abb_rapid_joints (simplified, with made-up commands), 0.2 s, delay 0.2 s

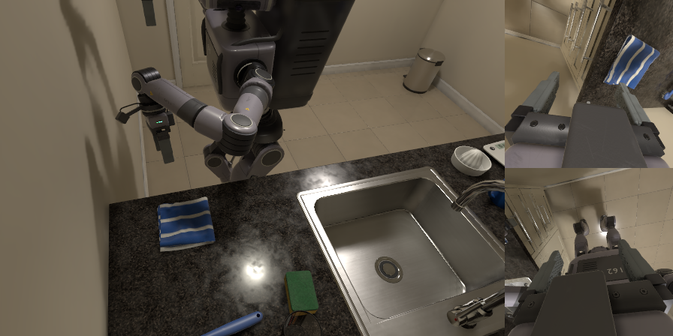R joints 150 -4 -107 57 151 -107 62, 341 23 1274, 0 0 -100, 0 -100 0, 94. L joints 111 65 -98 117 92 -115 -120, 365 372 1021, -6 36 -93, -17 92 36, 94. Torso joints 349. Camera 346 1049 1677, -24 -63 -74, -96 28 7
T_ROB_R: MoveAbsJ [149.8,-4.1,-106.9,57.2,151.0,-107.1,61.6], v10, fine, tool0;
T_ROB_R: g_MoveTo 94.0;
T_ROB_L: MoveAbsJ [111.1,64.6,-97.5,116.8,92.2,-114.7,-120.2], v10, fine, tool0;
T_ROB_L: g_MoveTo 94.0;
Set_torso [349.2];

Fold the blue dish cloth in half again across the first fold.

Stop;
